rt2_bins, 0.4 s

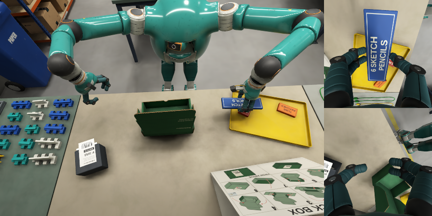R 499 -358 206, -15 9 -98, -83 52 18, 44, tips 0 -31 130, 12 30 131, -12 30 131. L 498 279 131, 0 1 -100, -100 2 0, 51, tips 0 35 145, 12 -33 146, -12 -33 146. Base. Camera 862 -14 785, -45 -10 -89, -5 100 -9

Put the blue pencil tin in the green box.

0 128 128 128 128 128 128 166 128 128 128 128 128 128 128 128 128 99 60 127 128 128 141 183 128 128 128 128 128 128 128 128 128 128 128 128
